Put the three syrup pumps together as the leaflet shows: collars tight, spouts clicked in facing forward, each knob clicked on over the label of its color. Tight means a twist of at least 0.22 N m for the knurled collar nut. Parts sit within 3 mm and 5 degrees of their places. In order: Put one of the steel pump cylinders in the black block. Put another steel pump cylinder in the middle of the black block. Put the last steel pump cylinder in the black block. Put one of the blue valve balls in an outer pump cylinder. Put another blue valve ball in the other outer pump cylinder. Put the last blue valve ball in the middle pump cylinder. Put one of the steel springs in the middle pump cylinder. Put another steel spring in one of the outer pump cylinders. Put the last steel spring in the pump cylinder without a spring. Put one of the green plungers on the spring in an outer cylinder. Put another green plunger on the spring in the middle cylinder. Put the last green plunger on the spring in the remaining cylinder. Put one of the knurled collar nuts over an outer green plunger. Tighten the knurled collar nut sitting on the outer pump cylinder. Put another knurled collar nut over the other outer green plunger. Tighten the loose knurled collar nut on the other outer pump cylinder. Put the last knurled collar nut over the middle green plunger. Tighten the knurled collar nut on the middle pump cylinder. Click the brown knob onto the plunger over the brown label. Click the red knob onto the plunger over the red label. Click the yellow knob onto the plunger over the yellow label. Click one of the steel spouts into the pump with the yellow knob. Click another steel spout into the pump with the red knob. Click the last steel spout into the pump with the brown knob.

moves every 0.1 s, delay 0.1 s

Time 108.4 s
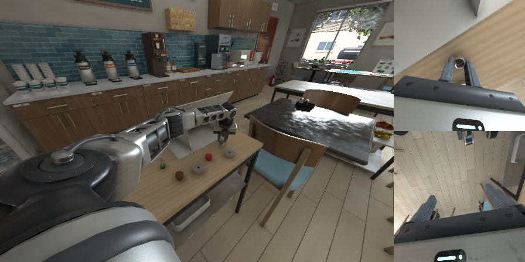C532 R594511228500600500433500574110e579479161 L535611402502597526600500492024e478552344 E548532

L479477470500495500500
L472479462500494500500
L468480459499493500500
L464482459499492500500
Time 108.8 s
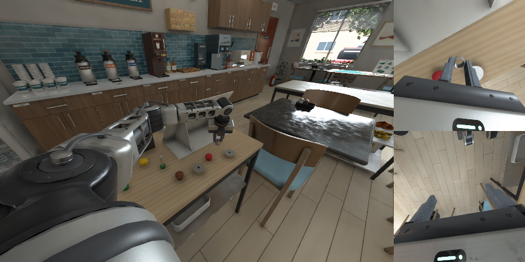C532 R594511228500600500433500574110e579479161 L526601388500596527600500499024e461548346 E548532

L462483460499492500500
L459484463499491501500
L456485465498491501500
L453485470499491500500
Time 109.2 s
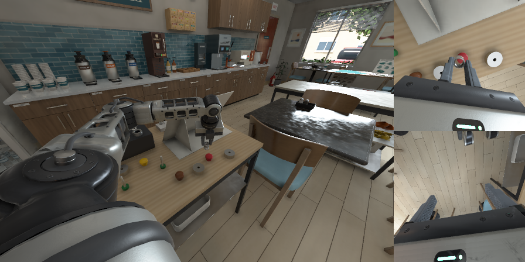C532 R594511228500600500433500574110e579479161 L509594372497596526599500511024e442544343 E548532

L450485474499490500500
L448486480499489501500
L446486487499489501500
L444487495499489500500
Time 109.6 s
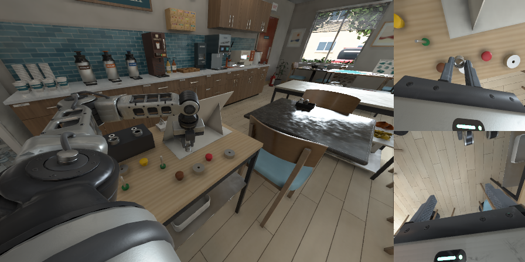C532 R594511228500600500433500574110e579479161 L488588362493596525597500526024e423537334 E548532

L444488501499489500500
L445489509500489500500e469487465
L446490516500490500500e476489468
L448491522500490500500e482492474
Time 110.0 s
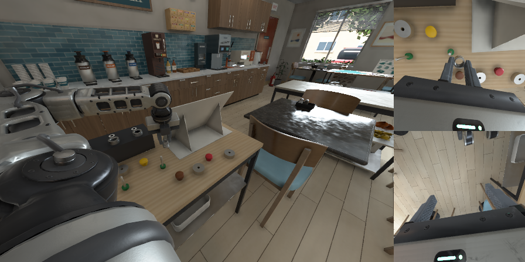C532 R594511228500600500433500574110e579479161 L464583364490597524591499541024e407529319 E548532

L450492526500491501500
L452493530500491500500
L454494533500491500500
L457495536500492501500
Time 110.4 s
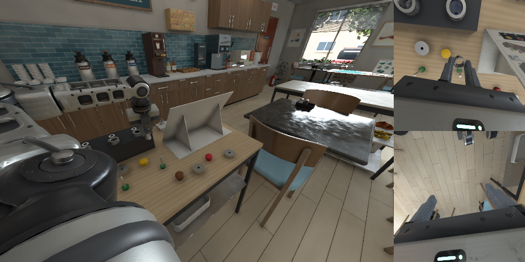C532 R594511228500600500433500574110e579479161 L442580375487597521585500553024e401526310 E548532

L461496536501493501500
L468498532501494500500
L475500527501496500500
L485504518500497501500
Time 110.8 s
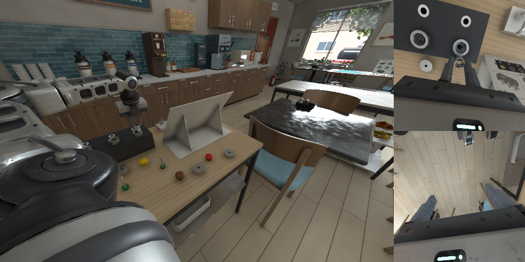C532 R594511228500600500433500574110e579479161 L427578389485597520579500561024e403526313 E548532

L492506510
L497504504
hold
hold
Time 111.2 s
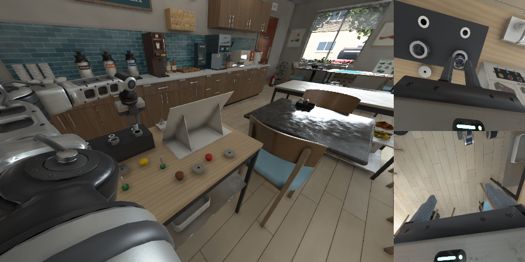C532 R594511228500600500433500574110e579479161 L423580393484597519578500563024e405527316 E548532

hold
L501505502
L501509503
L501511503
L501510502
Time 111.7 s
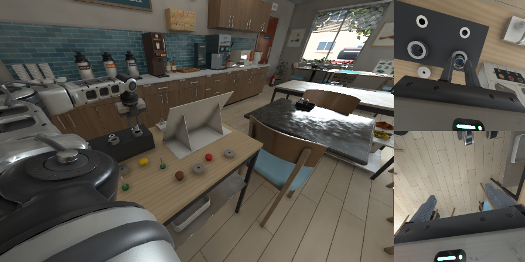C532 R594511228500600500433500574110e579479161 L423581394484597519578501563024e405527316 E548532

L501512500
L501514500
L500512500
L500507500e499504499
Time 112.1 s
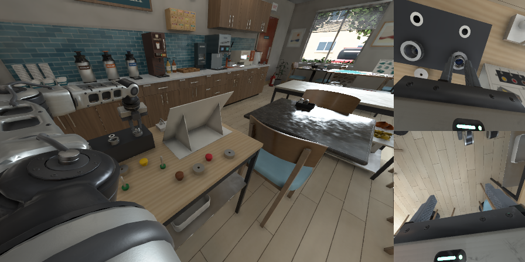C532 R594511228500600500433500574110e579479161 L424587394484597519578501563024e405528317 E548532

L500503500
hold
hold
hold
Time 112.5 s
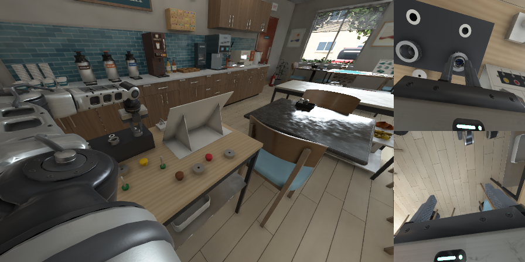C532 R594511228500600500433500574110e579479161 L424589394484597519578500563024e405529317 E548532

L500500500500500500510
hold
hold
hold
L500497497
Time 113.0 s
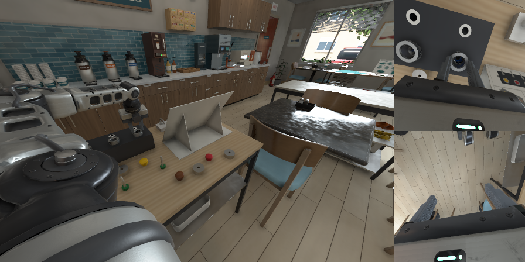C532 R594511228500600500433500574110e579479161 L424589394484597519578500563034e405529317 E548532

L500491492500500499500
L501489482499500498500
L503491468497500497500
L503494457496500497494
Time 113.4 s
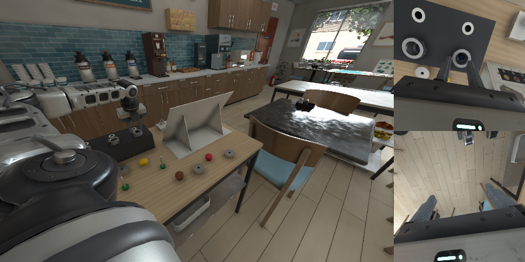C532 R594511228500600500433500574110e579479161 L424587390485597519578500563034e403527314 E548532

L503498450495500497500
L504502447494500496500
L504505446494500495500
L504508446494500495500e488497462
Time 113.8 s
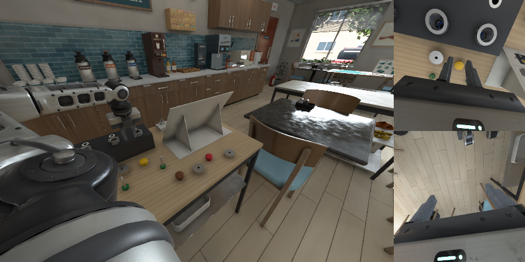C532 R594511228500600500433500574110e579479161 L425585370490599513578500563028e397523300 E548532

L504511446495500496500e490500462
L504513448495500496500
L504515450495500496500
L504518457495500496500
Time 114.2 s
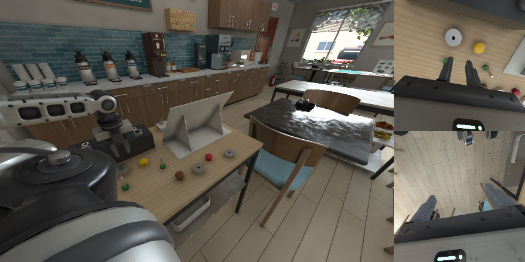C532 R594511228500600500433500574110e579479161 L427589348496600506578500563028e392522284 E548532

L503519467496500497500
L502518479497500498500
L501515490
L500510497
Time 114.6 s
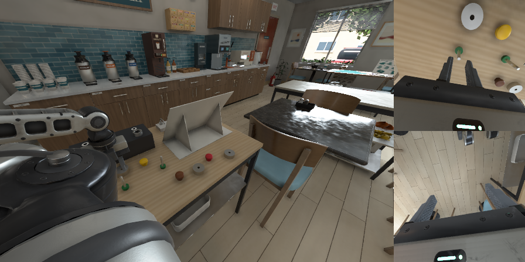C532 R594511228500600500433500574110e579479161 L428596334500600501578500563028e392521274 E548532

L500504499
hold
hold
hold
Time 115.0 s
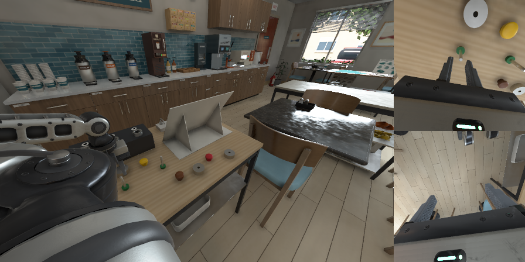C532 R594511228500600500433500574110e579479161 L428600332500600500578500563028e392521274 E548532

L500508502e499505503
L501516504e499508509
L502518503
L501516501
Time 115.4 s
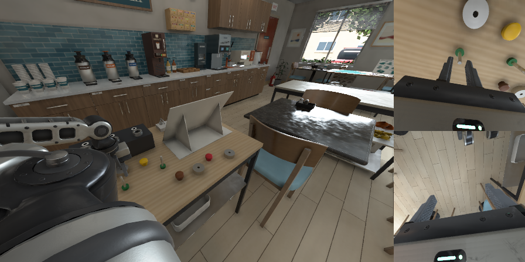C532 R594511228500600500433500574110e579479161 L429604333500600500578500563028e391523276 E548532

L500511500
L500507500
L500503500
hold
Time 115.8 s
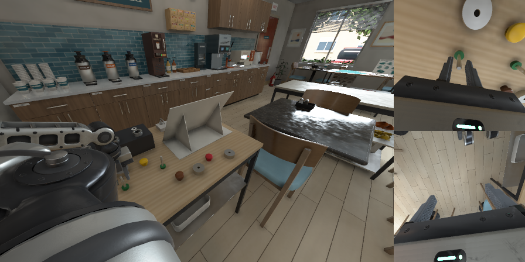C532 R594511228500600500433500574110e579479161 L429608333500600500578500563028e391524279 E548532

hold
L500500500500500500472
hold
hold
hold
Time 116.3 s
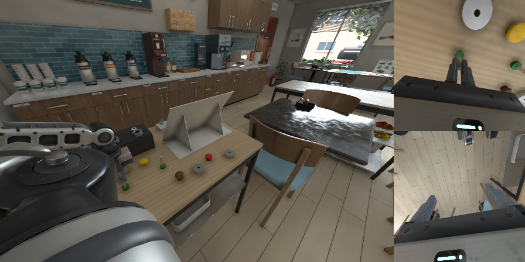C532 R594511228500600500433500574110e579479161 L429608333500600500578500563009e391524279 E548532

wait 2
L495493502500499500500
L489485506500498500500
L480477510500497500500
L472472515500496500500e500497490
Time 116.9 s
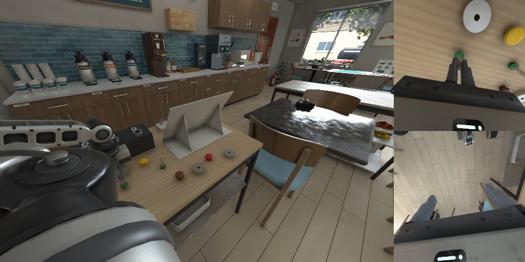C532 R594511228500600500433500574110e579479161 L427605334500600500577500564009e391523277 E548532

L466468518500495500500e500498492
L463467521500494500500e501496499
L461468521500493500500e501495502
L460469522500494500500e501496507
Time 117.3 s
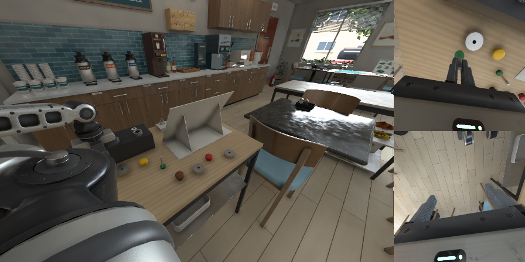C532 R594512228500600500433500574110e579479161 L413592342500600500572500569009e392521274 E548532

L459470522500494500500e501497511
L459471522500494501500
L460475522500494501500
L463480520500494501500
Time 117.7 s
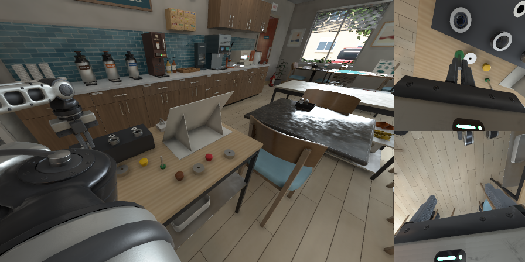C532 R594512228500600500433500574110e579479161 L397581350501600500566499575009e392520279 E548532

L470489516500495500500
L477497512500496501500
L486504508
L494508504
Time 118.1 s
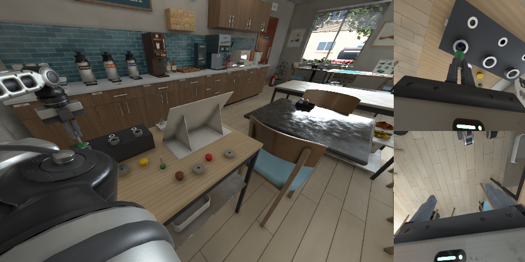C532 R594512228500600500433500574110e579479161 L382574358501600500560500580009e393519287 E548532

L499507501501500500500
hold
hold
hold
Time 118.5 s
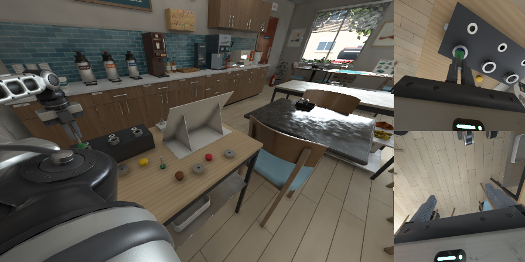C532 R594512228500600500433500574110e579479161 L381576359500600500559500581009e393520287 E548532

L501503501
L501507502
L501509502
L500509501
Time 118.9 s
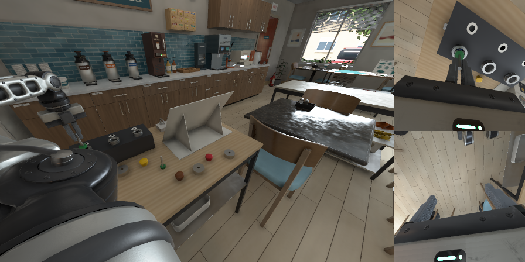C532 R594512228500600500433500574110e579479161 L381578359500600500559500581009e393521288 E548532

L500511500
L500513500
L500511500
L500507500
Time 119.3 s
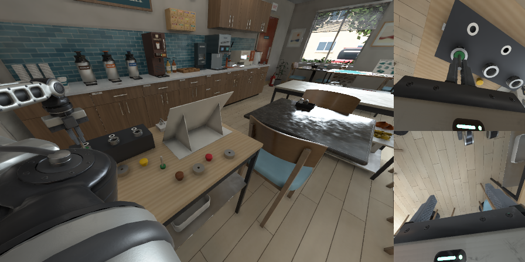C532 R594512228500600500433500574110e579479161 L381583359500600500559500581009e393522288 E548532

L500503500
hold
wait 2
L500500500500500500510
hold
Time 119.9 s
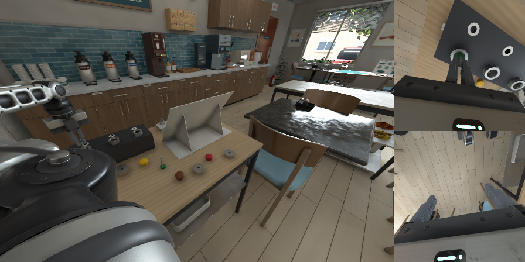C532 R594512228500600500433500574110e579479161 L381584359500600500559500581009e393523288 E548532

hold
hold
L500495500
L500487500
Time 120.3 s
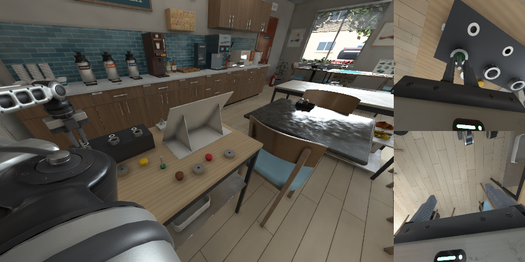C532 R594512228500600500433500574110e579479161 L381584360500600501559499581019e393523288 E548532

L500481500
L502479499
L508482500
L518489500
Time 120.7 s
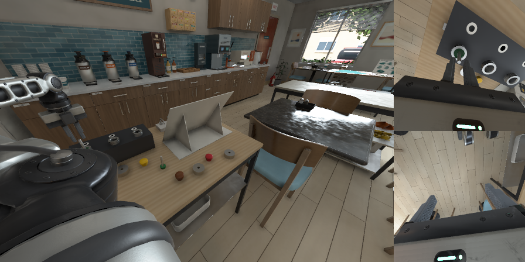C532 R594512228500600500433500574110e579479161 L381577359500600501559499581019e393521288 E548532

L531497500500500500509
L542503500
L549508501
L552511501
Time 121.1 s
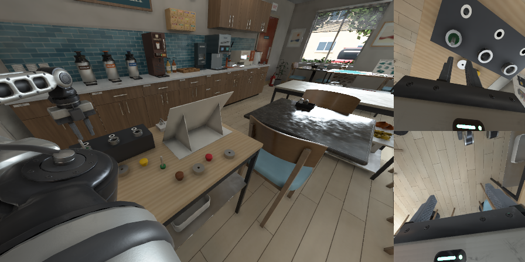C532 R594512228500600500433500574110e579479161 L391575359500600501559500581028e394519287 E548532

L553514500
L552515500
L552516500
L552516500
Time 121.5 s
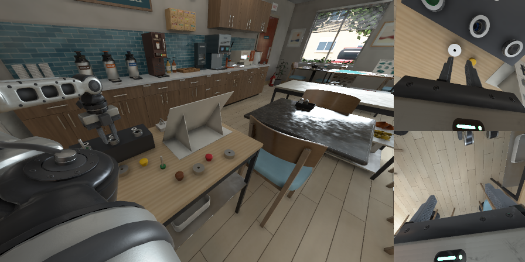C532 R594512228500600500433500574110e579479161 L413580360500600501559500581028e394519291 E548532

L552517500
L551518500
L550519501
L548520501
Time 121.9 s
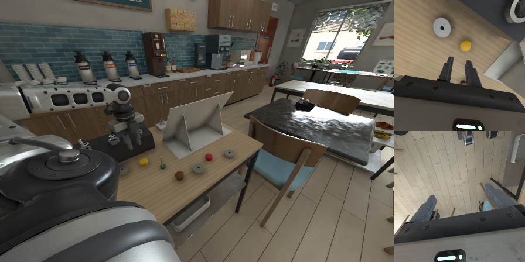C532 R594512228500600500433500574110e579479161 L438588360500600500559500581028e397521301 E548532

L543519500
L535517500
L524515500500500500500
L513512500
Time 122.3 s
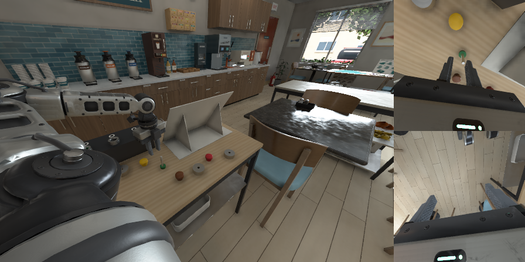C532 R594512228500600500433500574110e579479161 L456596360500600500559500581028e403525313 E548532

L505508500
hold
L500501500
hold
